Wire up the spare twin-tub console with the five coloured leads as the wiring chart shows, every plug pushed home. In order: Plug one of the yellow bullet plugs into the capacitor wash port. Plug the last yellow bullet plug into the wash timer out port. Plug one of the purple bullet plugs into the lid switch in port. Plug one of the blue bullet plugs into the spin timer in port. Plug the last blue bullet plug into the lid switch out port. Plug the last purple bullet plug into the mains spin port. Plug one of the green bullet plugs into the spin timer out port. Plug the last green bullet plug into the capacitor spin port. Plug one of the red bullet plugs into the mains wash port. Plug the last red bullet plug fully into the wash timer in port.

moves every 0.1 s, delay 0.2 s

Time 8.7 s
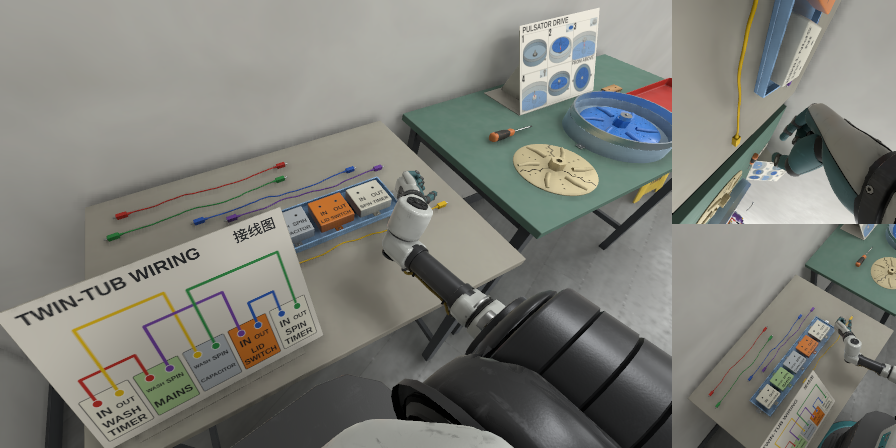C550 R559645400578541548442515580012t515527625i515565626m507544575r490540566l479539560e571618288

R506509502501509515500
R506510502501506509500
R505510501500503505500
R502506500
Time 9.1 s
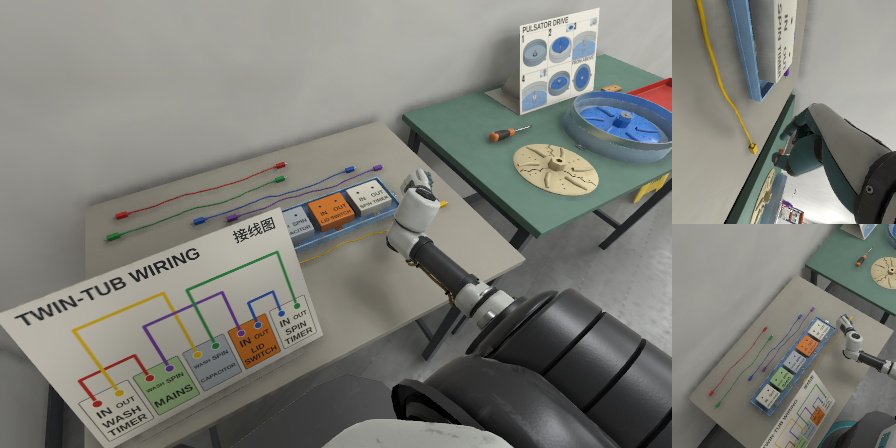C550 R562650400571560537454501589012t515527625i515565626m507544575r490540566l479539560e572616289

R500501500
hold
hold
hold
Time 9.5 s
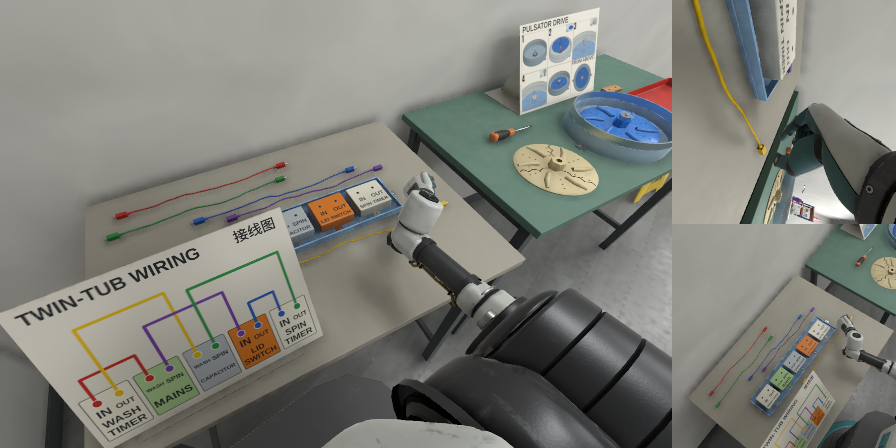C550 R563653401570562536455500589012t515527625i515565626m507544575r490540566l479539560e572617290

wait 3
R499497500
hold
hold
R499499499
R500500500
R506505505
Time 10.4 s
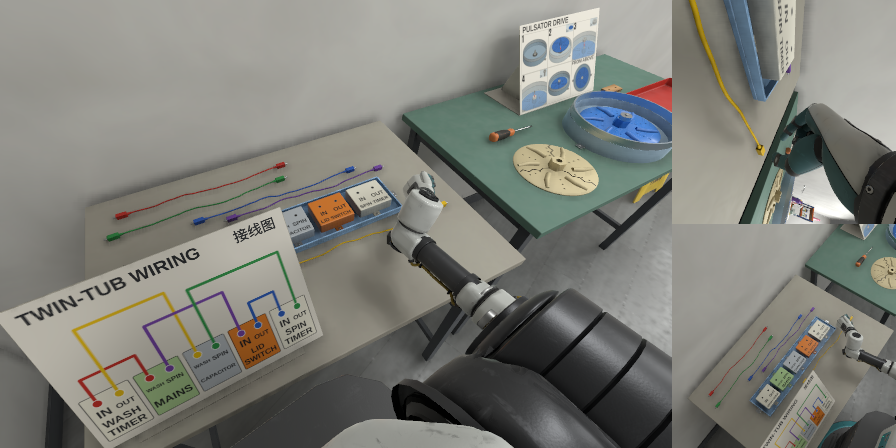C550 R563653401570562536455500589012t515527625i515565626m507544575r490540566l479539560e572617290

R513510510
R516513511
R516514509
R513514506
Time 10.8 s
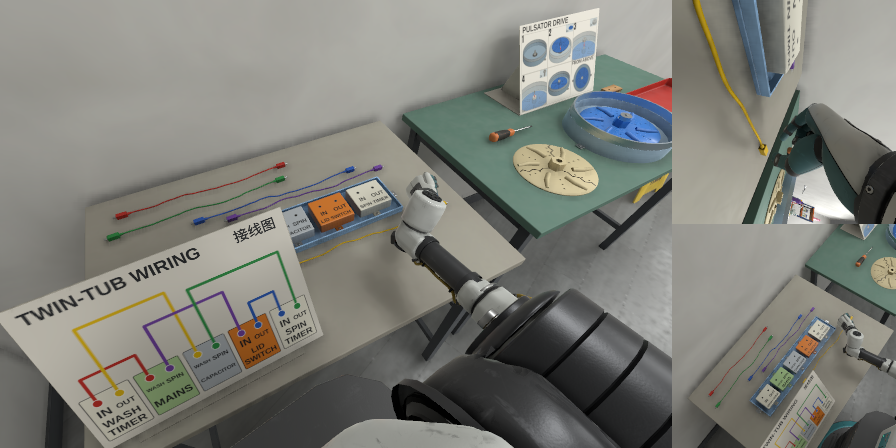C550 R568657404570562535455500589012t515527625i515565626m507544575r490540566l479539560e571616292

R510512504
R506510503
R503507502
R501503500
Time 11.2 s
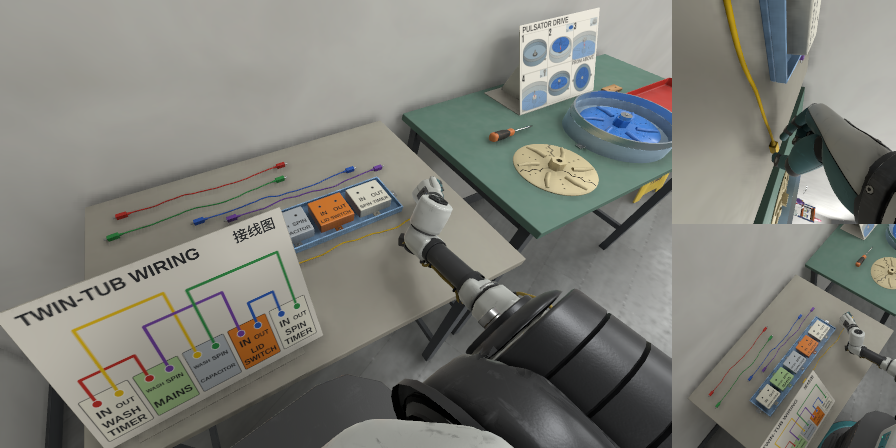C550 R573663407570562535455500589012t515527625i515565626m507544575r490540566l479539560e570616293

hold
hold
hold
Rt500507500i500495500
hold
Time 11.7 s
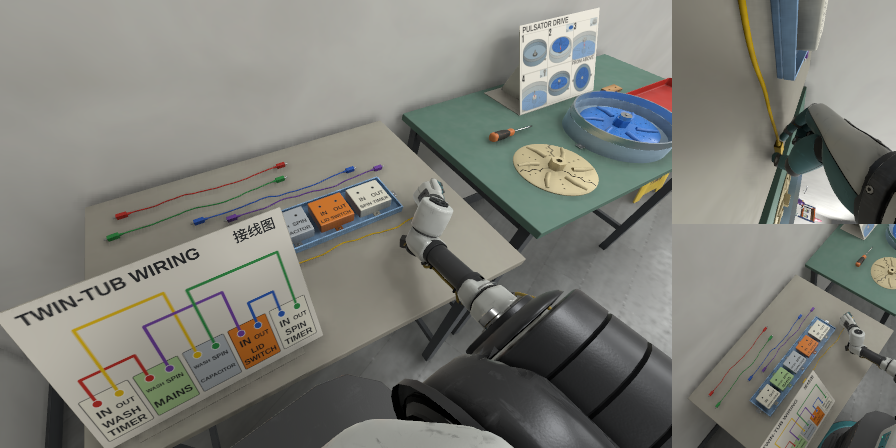C550 R573664407570562536455500589012t515527625i515565626m507544575r490540566l479539560e569616293

Rt500506500i501494500
Rt500505500i501494500
Rt500505500i501494500
Rt500504498i500496498m500500499
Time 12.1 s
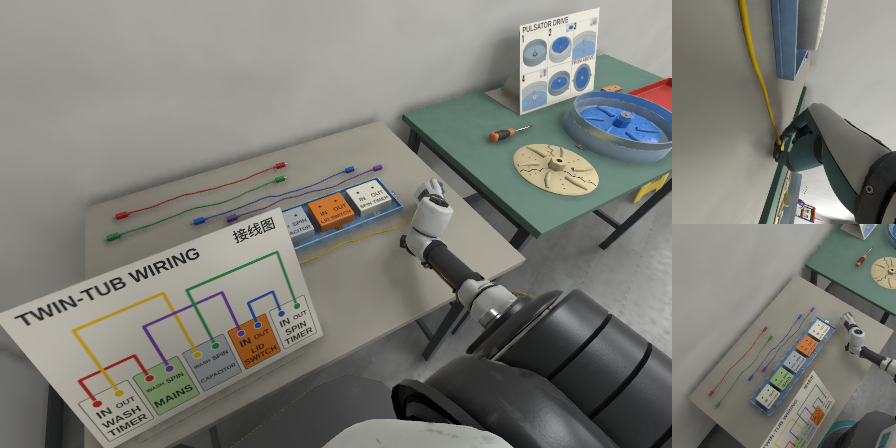C550 R573664407570562536455500589003t515534625i516560626m507544575r490540566l479539560e569616293

Rt501508497i501492497m500500497r500500498l500500498
Rt501513495i502488495r500500497l501500497
Rm500500497r500500497
Ri502488496m500500497r500500497l501501497
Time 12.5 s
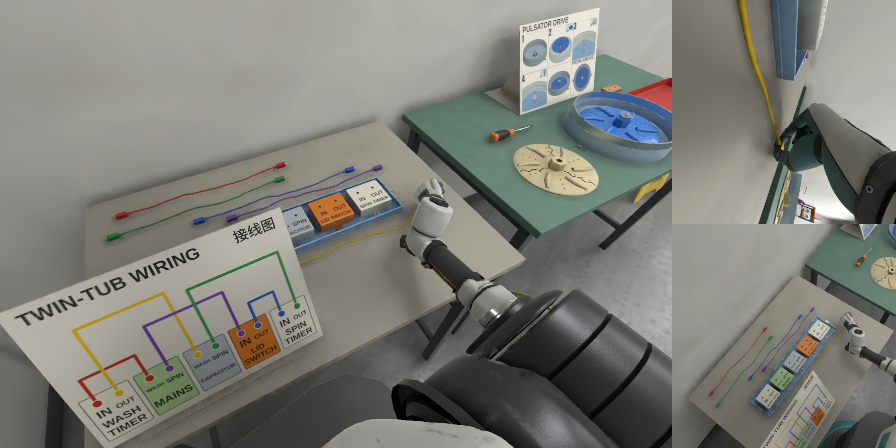C550 R573664407570562536455500589001t515535624i516558626m507544572r490540564l479539558e569616293

Rm500500497r500500497
Rm500500497r500500497l500500498
Rm500500497r500500497l500500498
R498492500
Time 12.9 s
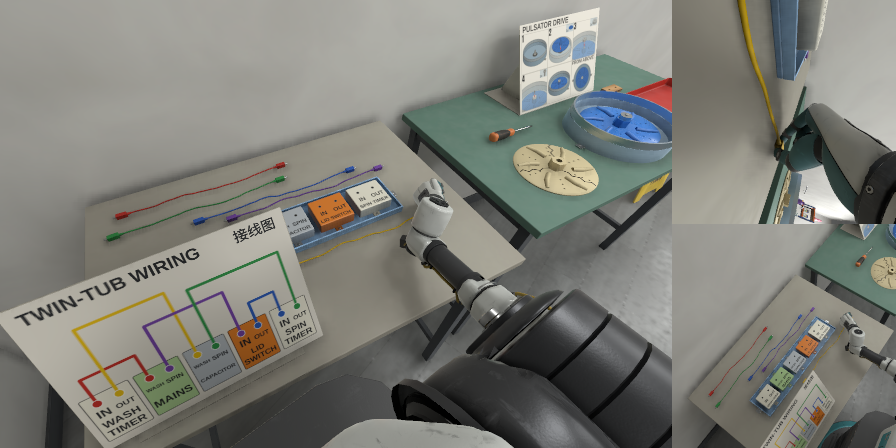C550 R573664407570562536455500589001t515536624i516558626m507544569r490540561l479540555e569616293

R497481500501500501500m500500497r500501497l500501498
R488471500501501505500
R475468499500502510500t502512496m500500497l500501498
R461469498499502516500
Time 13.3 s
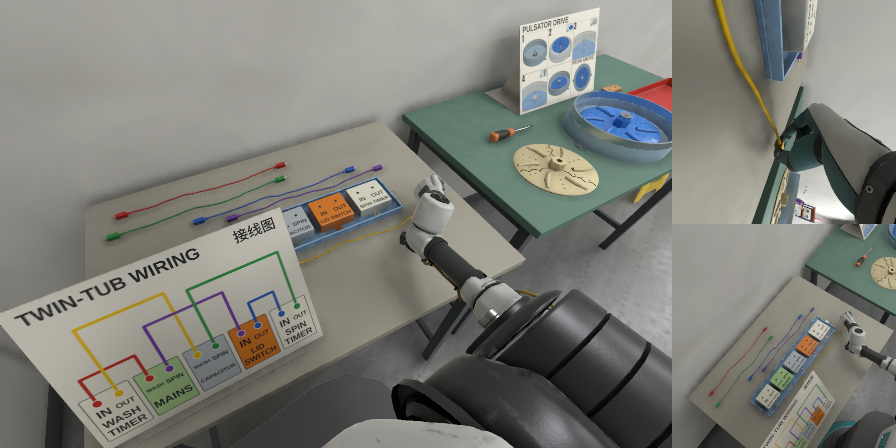C550 R571658407569563536455498589001t515536624i516559626m507545565r490541557l478540552e572615293

R451471496498502521500m500501498r500501499l500501499
R444474495496502524500
R441476494494502525500
R441478492492501526500i502487496r499502499
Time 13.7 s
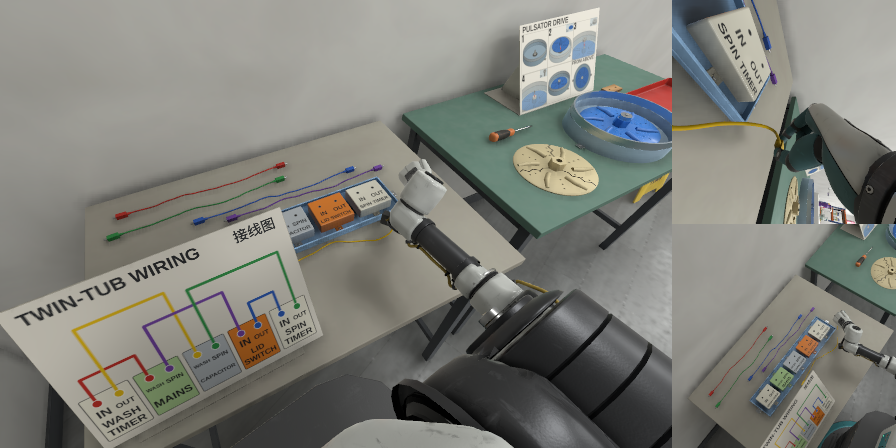C550 R551647406549581532460488591002t515536624i516559626m507545563r490541556l478542551e570615296

R441481491489499527500
R441486490487497527500
R440490489486496527500
R441495487486495526500
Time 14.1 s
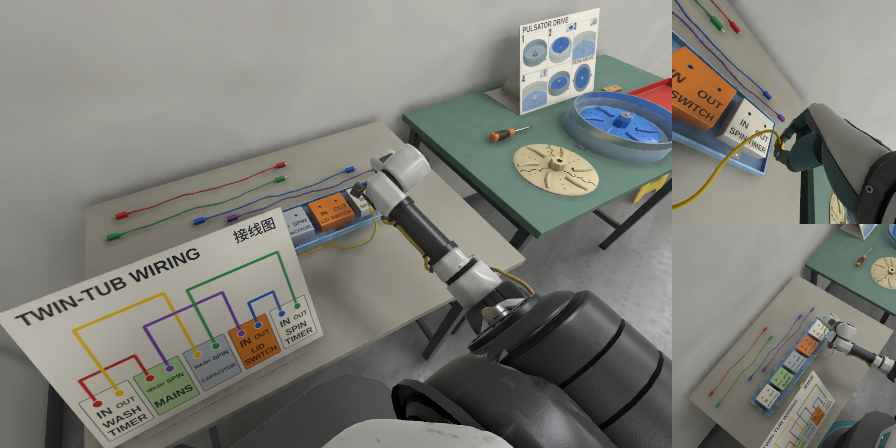C550 R525641402514597519464487592002t515536624i516558626m507545563r489543556l478542551e562615301

R440498486486495526500
R441500486486495525500
R440500486484495525500
R443500486484496523500
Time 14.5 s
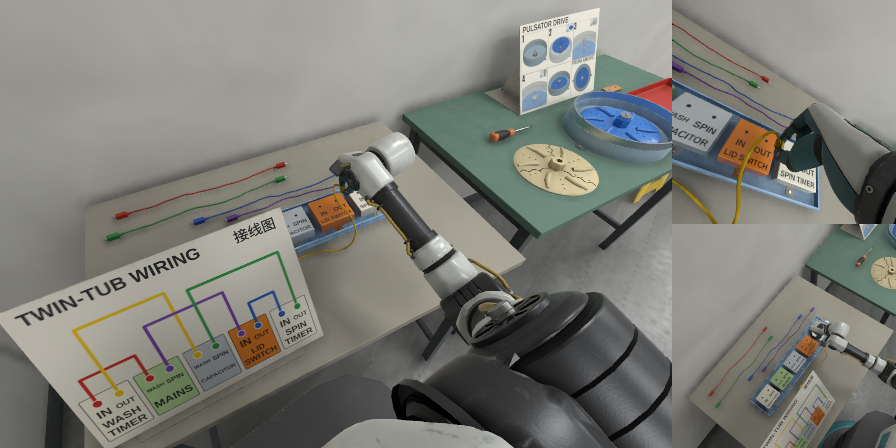C550 R495640396472596496461493592002t515536624i516558626m507545563r489543556l478542551e553617305

R446500487486496521500
R454504488489497517500
R464509489492497512500
R476512491495498507500
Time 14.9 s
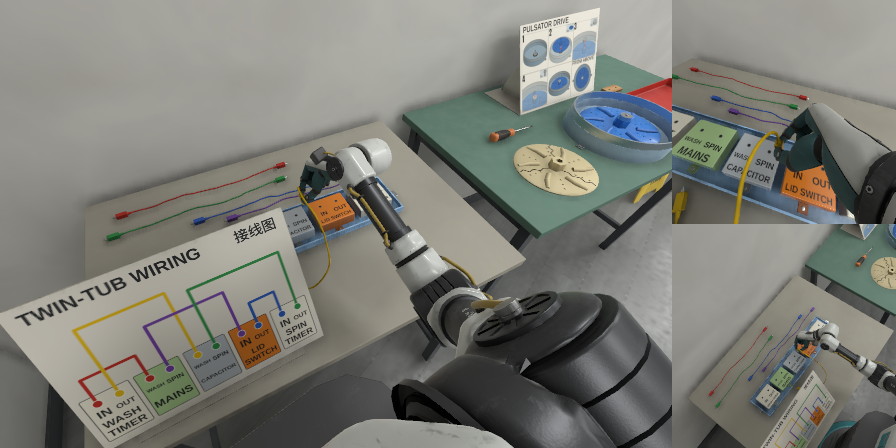C550 R475640390449583478457499590002t515536624i516558626m507545563r489543556l478542551e541618307

R486512494
R495509496
R499504497
hold
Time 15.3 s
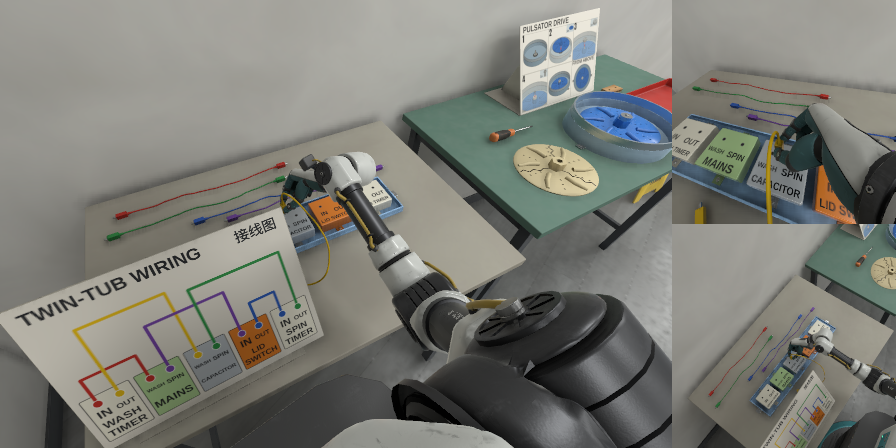C550 R468646388445579473456500590002t515536624i516558626m507545563r489543556l478542551e536619305

hold
hold
hold
hold
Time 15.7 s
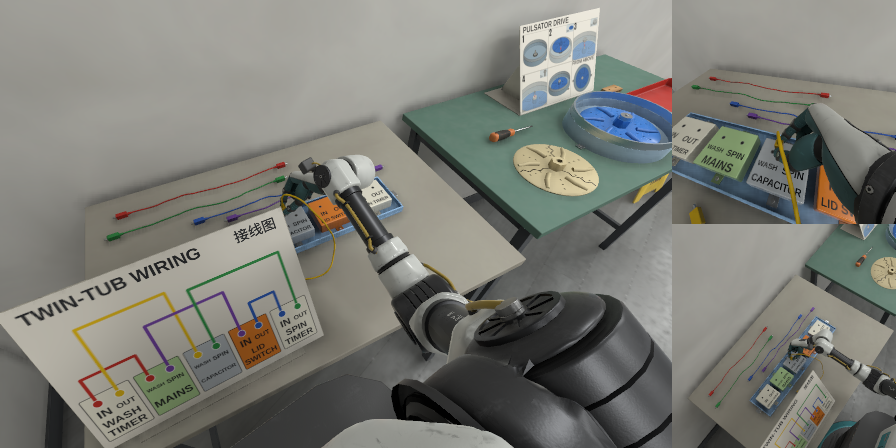C550 R468646388445579473456500590002t515536624i516558626m507545563r489543556l478542551e536619305

hold
hold
R500498498
hold
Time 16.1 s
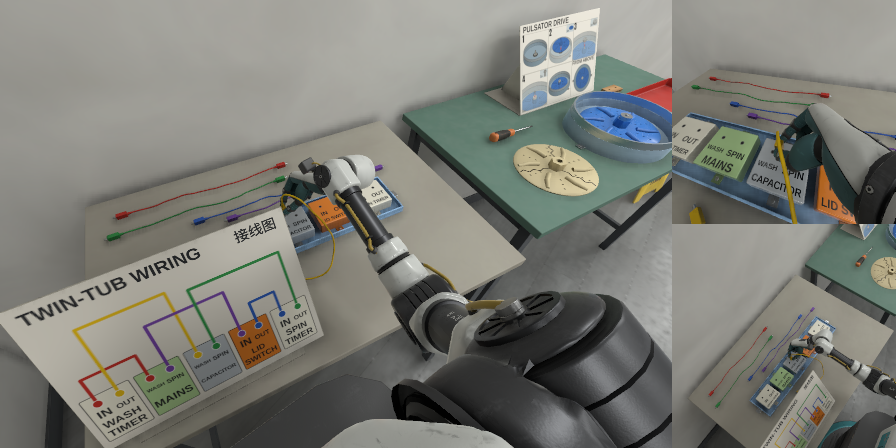C550 R468646388445579473456500590002t515536624i516558626m507545563r489543556l478542551e536619305

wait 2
R496500497501500500500t502513496i503485494
R492502496t502516495i503483493
R490503495502500499500i503482493
R491503495t502517494
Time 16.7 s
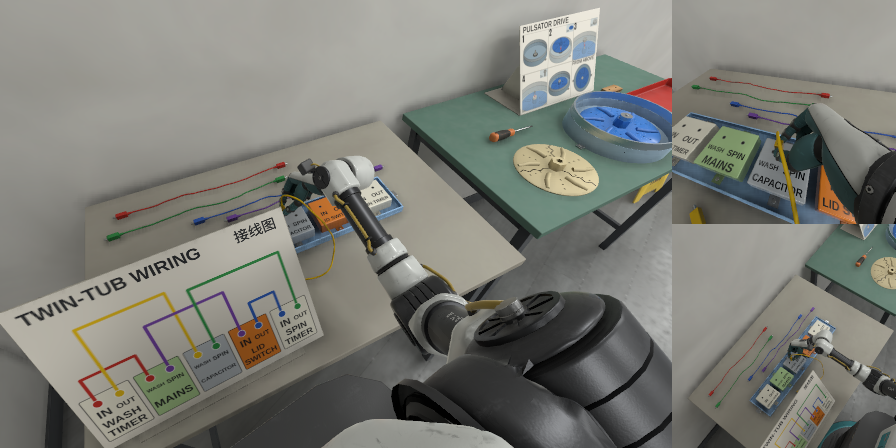C550 R466647387445579473456499590002t515535624i516558625m507545563r489543556l478542551e535620304

R494503496i503484493
R498502498
R500501499501500500500
R500502499
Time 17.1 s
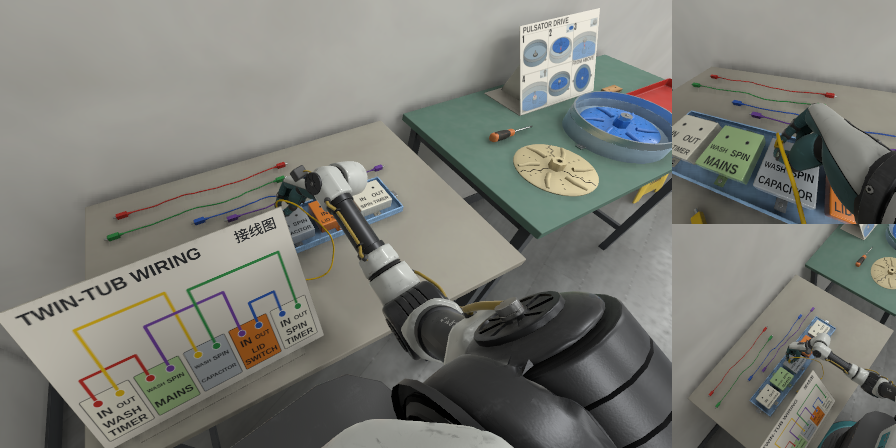C550 R464649386446580475456498590002t515535624i516557625m507545563r489543556l478542551e533621303

R500502498
R499502498
hold
hold
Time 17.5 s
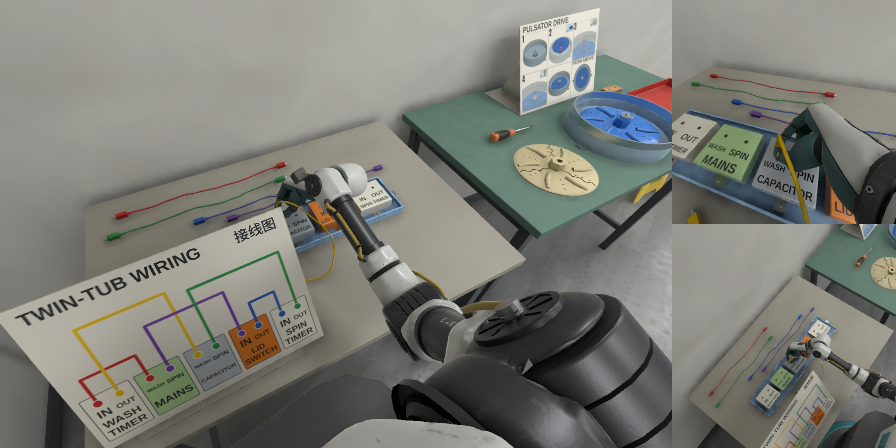C550 R464650386445580475456498590002t515535624i517557625m507545563r489543556l478542551e532621303

hold
hold
R500501498499500499500t503521492i503480492
Rt504532485i505470484m500499501r500500501
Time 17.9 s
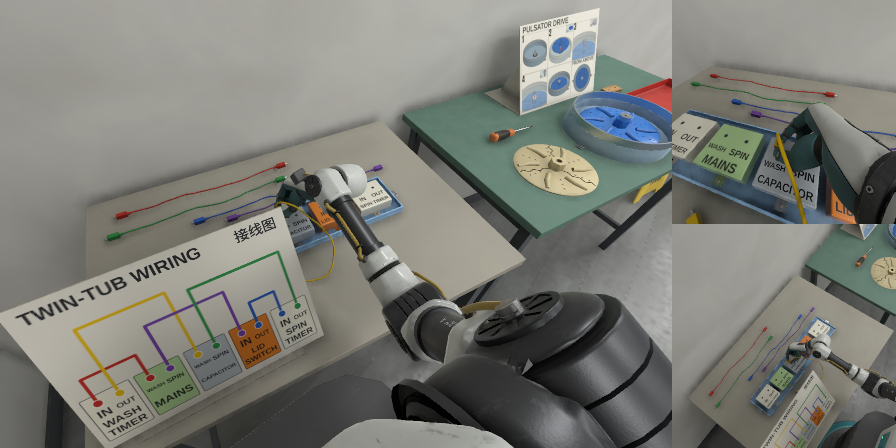C550 R464650386445580475456497590002t515535624i517557625m507545563r489543556l478542551e532621303

R500503498499497499500t505536482i507466481m500499500
R500505498500494499500i507466480
R500506498500493500500r500500499
R500507498
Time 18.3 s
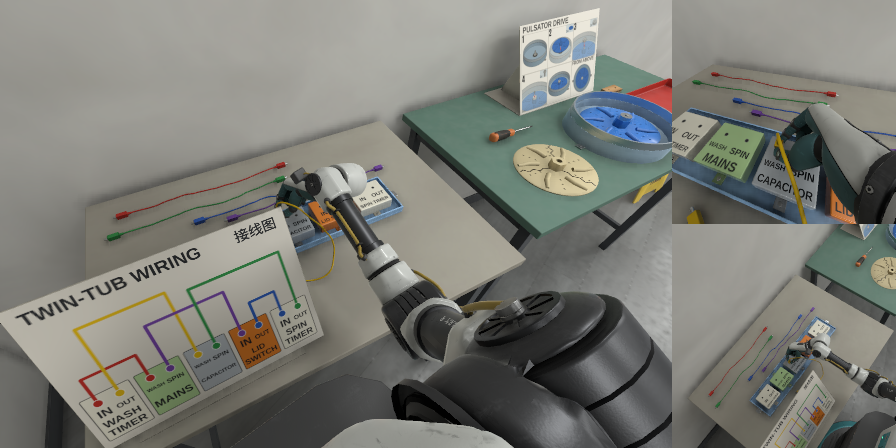C550 R464650386447580473452498588000t516536624i516557625m507545563r490543557l478542551e532620304

R501508497499504499500
R501509495499513499500
R501509494499517499500
R501508494499516499500
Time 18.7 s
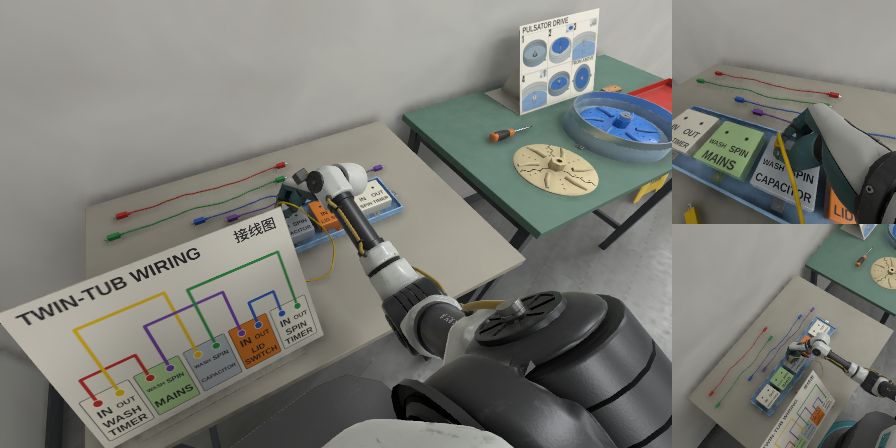C550 R464651386445580476457498590000t516536624i516557625m507545563r490543556l478542551e532621302

R500508496499507499500
R500508497499496499500
R500508499499490498500
R500509499499488498500
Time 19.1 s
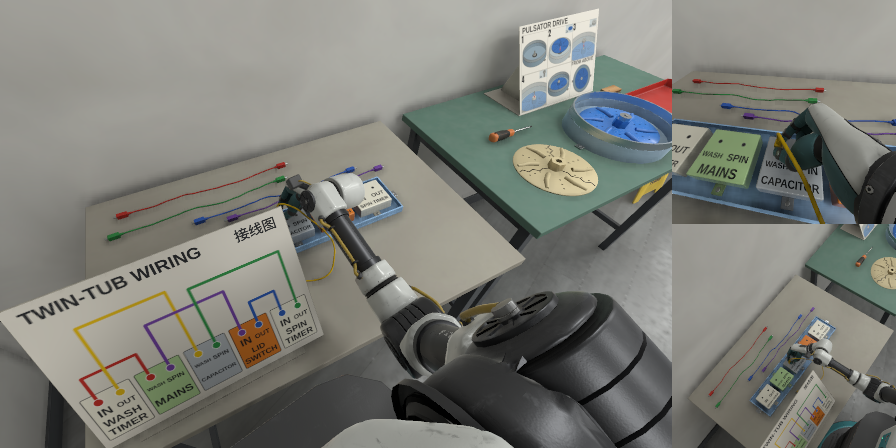C550 R464651387442580482467497594000t516536624i516557625m507545563r490543556l478542551e532623299

R500508498498492499500
hold
hold
R500509495499504498500
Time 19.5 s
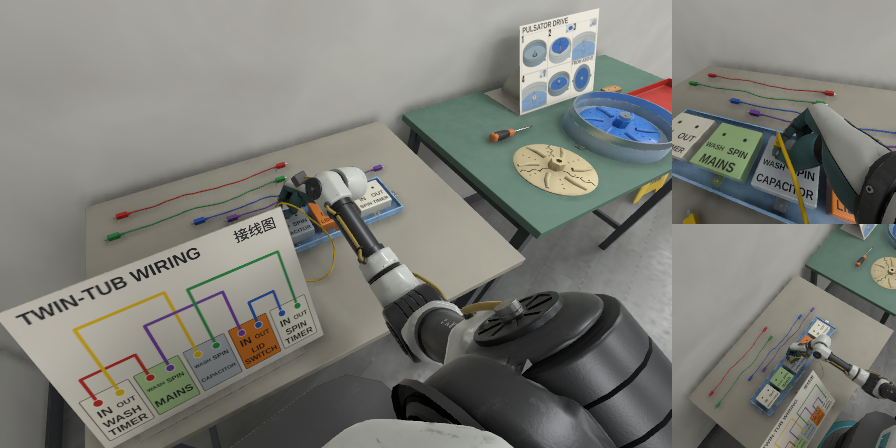C550 R464651387445580476457497590000t518536624i516557625m507545563r490543556l478542551e532621303

R500510494499509498500
R500510493499511498500t501535482i507467481m500501500
R500510494499510498500t502536481
R499511495499503498500
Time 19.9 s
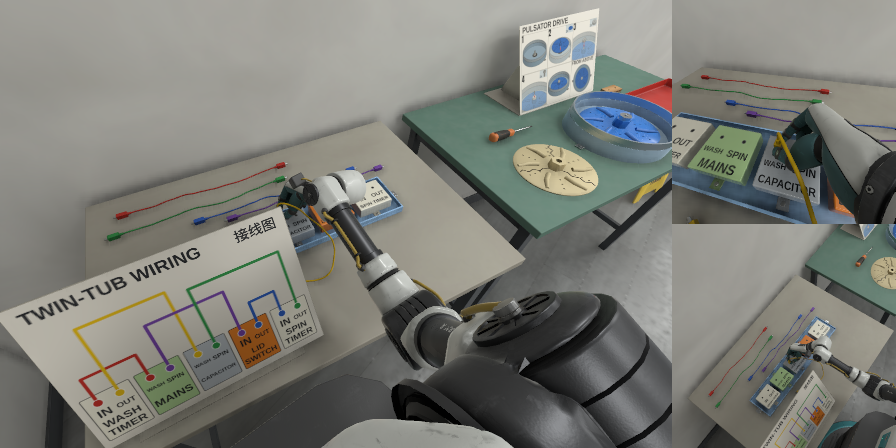C550 R464651386443580482466497594000t517536624i516557625m507545563r490543556l478542551e532623299

R499511497498494499500
R499511498498489499500
R500511498498488498500
R500511497498492498500
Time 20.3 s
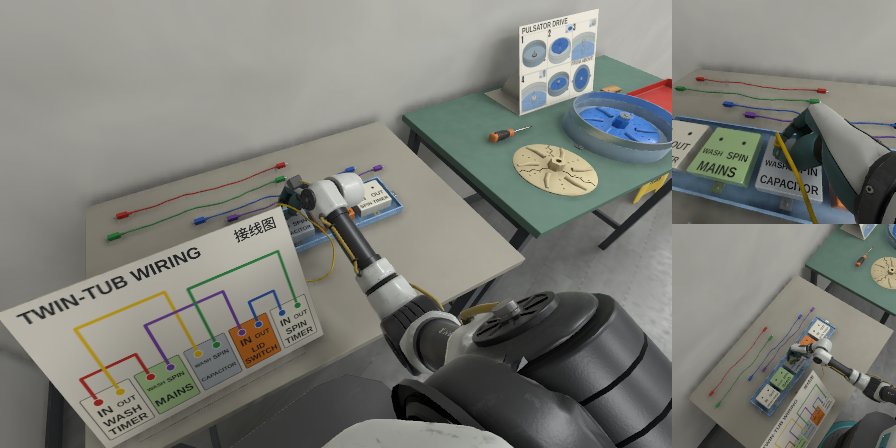C550 R464651387444580480462496593000t518536624i516557625m507545563r490543556l478542551e532623300

hold
hold
R500504496
R500500496
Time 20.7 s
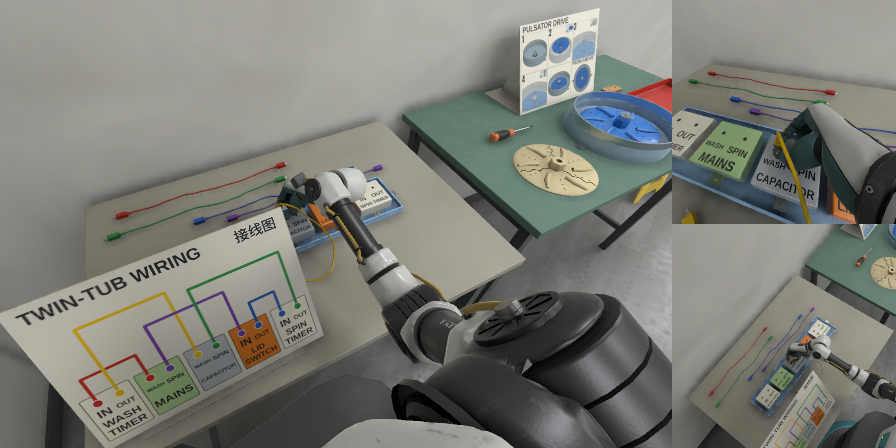C550 R464652386446580476456497590000t517537624i516558625m507545563r490543556l478542551e532621302

R500498497
R500497497
R500496497
hold
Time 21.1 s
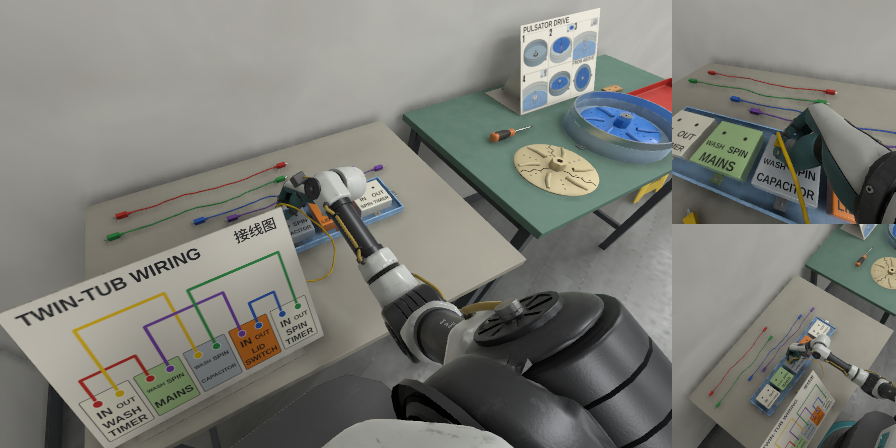C550 R464652386446581475456498590000t516537624i516558625m507545563r490543556l478542551e532621302

R500497497
hold
Rt503527488i505473487
R500498497t501510497i502490497
R500499497t500499500i500501500
Rt500497500i499503500
Rt500496500i499503500
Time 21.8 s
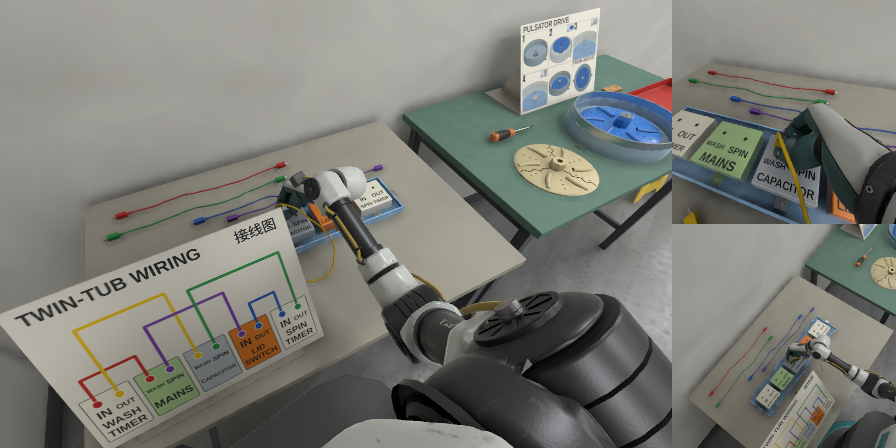C550 R464652385446581475456498590002t516536624i516560626m507545563r490543556l478542551e532621301

hold
Ri500500499
R501498500t500493500i500505499m500500502r500499501l500499501
R508492503t500491500i500509499m500501504r500499502
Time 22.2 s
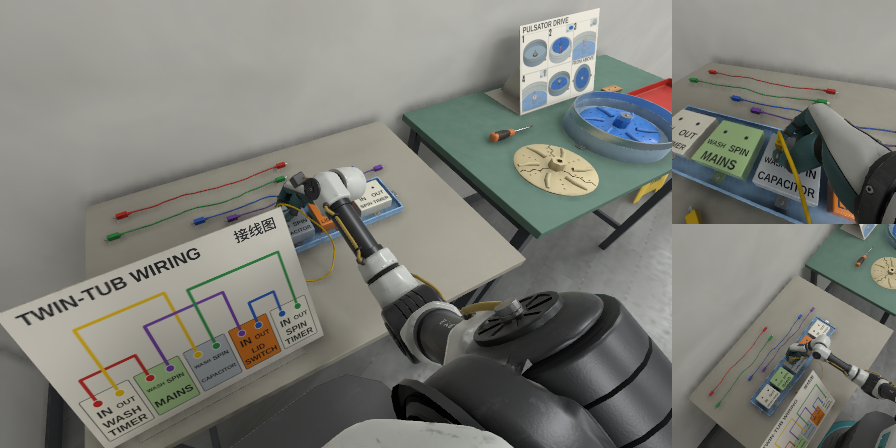C550 R464652385446581475456499590007t516532624i515563625m507545563r490543556l478542551e532621302

R516485506501501500500t499493500i500507500m500499505r500498506l501498505
R522475506501503501500i500502501m499500506r500499504l501499503
R525468502500505502500m499499505l501499506
R527459494500508502500m500500502r500498503
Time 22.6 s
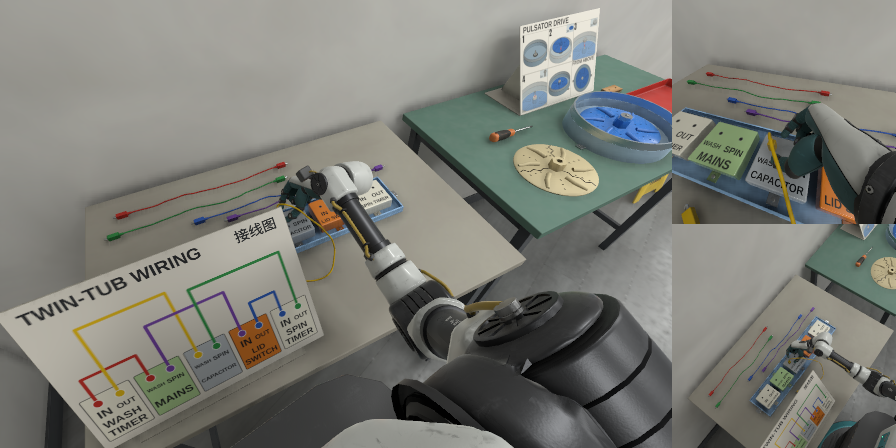C550 R470647388446581476458498591019t515524624i515571625m507545569r490541561l478540555e538620303

R528457484500512502500m500500502r500498503
R530468476500516501500m500500502r500499503l500500502
R532482471499519500500
R533494469498522498500
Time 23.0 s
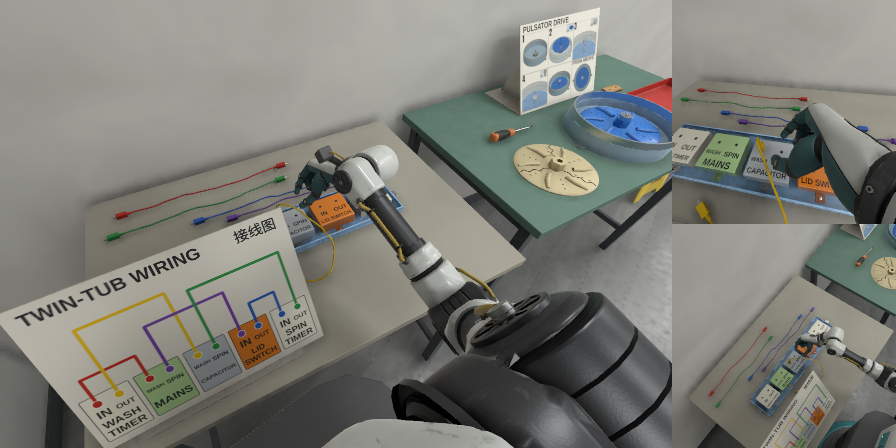C550 R482631383441579486474497596019t515524624i515570626m506545572r490539564l478539559e556619299

R533499469498524497500m500499501r500501501
R531500470498525498500r500501501
R528500473499523499500m500499501r500501501
R521505479499519499500m500500501
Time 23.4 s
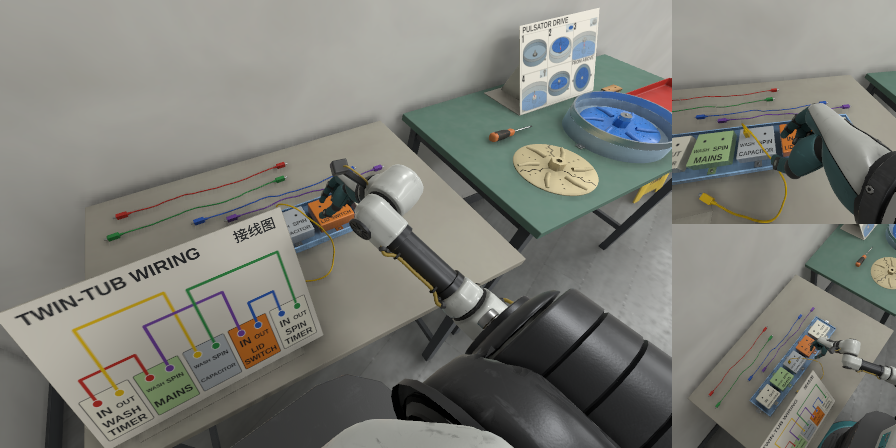C550 R496630371441581505507500600018t515524624i515570626m506544573r490540565l478539560e570619285

R513511485500514500500
R504514493500508500500
R498514498
R496508501
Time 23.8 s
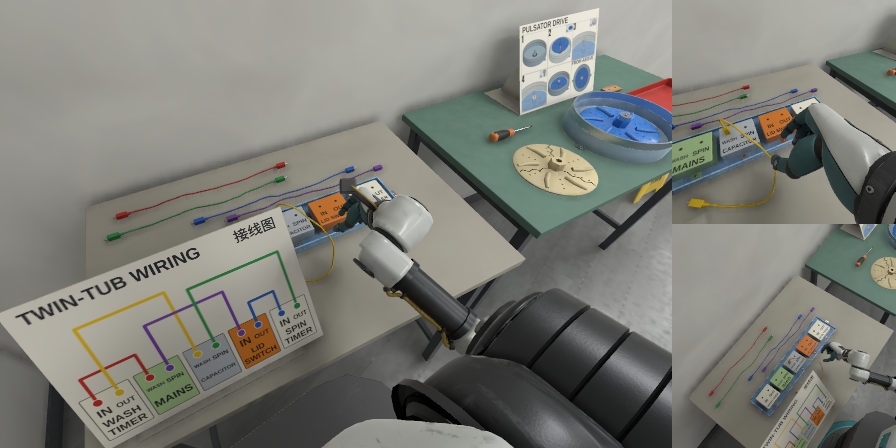C550 R502634365443581517529500596018t515524624i515570626m506544574r490540566l478539560e569623273

hold
hold
hold
R499499499
hold
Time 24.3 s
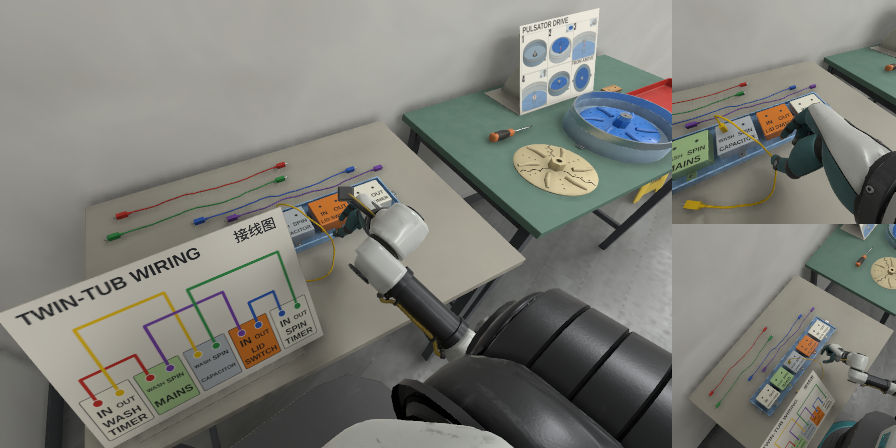C550 R502636365444581517529500596018t515524624i515570626m506544574r490540566l478539560e567624272

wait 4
R498500501
hold
hold
hold
R494507501
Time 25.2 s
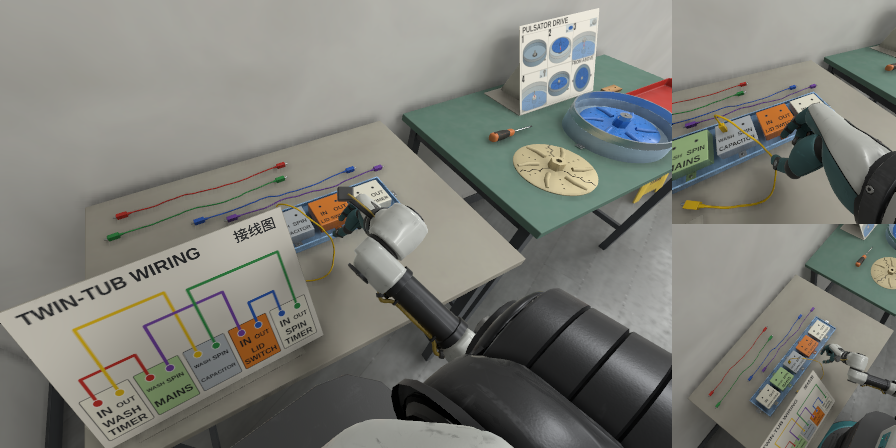C550 R502636366444581517529500596018t515524624i515570626m506544574r490540566l478539560e567624272

R490515502
R486520503
R485522504
R487520503
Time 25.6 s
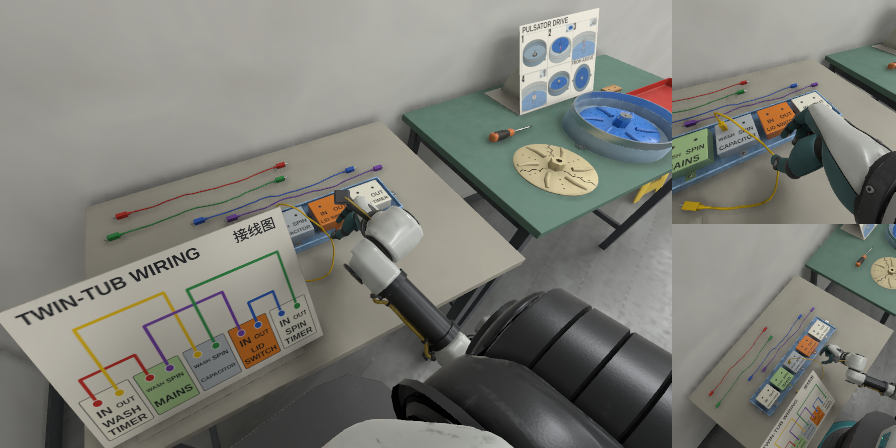C550 R499641366444581517529500596018t515524624i515570626m506544574r490540566l478539560e559628269

R490516502
R493510501
R496505501
R498501500
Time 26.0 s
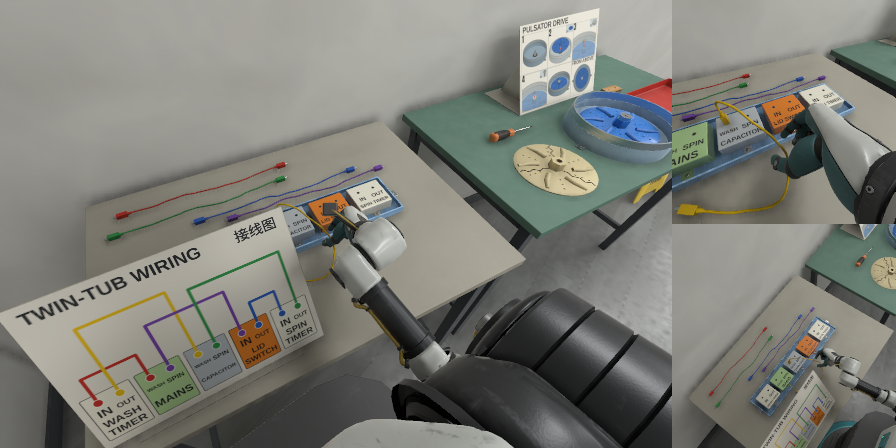C550 R495649368444581517529500596018t515524624i515570626m506544574r490540566l478539560e551630267

hold
hold
Rt500504500i500494500
hold
Rt500504500i500494499
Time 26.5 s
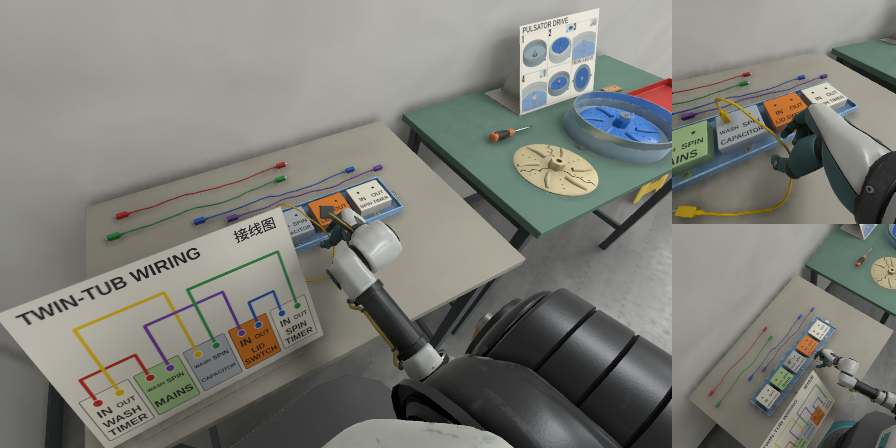C550 R494650368444581517529500596018t515524624i515570626m506544574r490540566l478539560e551630266

Rt500504500i500494500
Ri500495500
Rt500504500i501495500
R499499500t500504500i501494500
